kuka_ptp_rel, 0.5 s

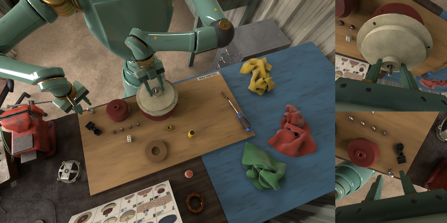R joints 68 71 -64 127 118 -114 -124, 388 -314 162, 0 0 -100, 56 -83 0, 41. L joints 91 8 -93 117 102 -131 -16, 422 -5 178, 50 9 -86, -18 98 0, 45. Torso joints 293. Base. Camera 770 -78 801, -36 13 -93, 34 94 0

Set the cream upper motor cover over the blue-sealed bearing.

L: PTP_REL {A1 -6.77, A2 0.28, A3 -2.96, A4 -2.39, A5 -10.00, A6 3.03, A7 -3.18}
L: GRIP(34.6)
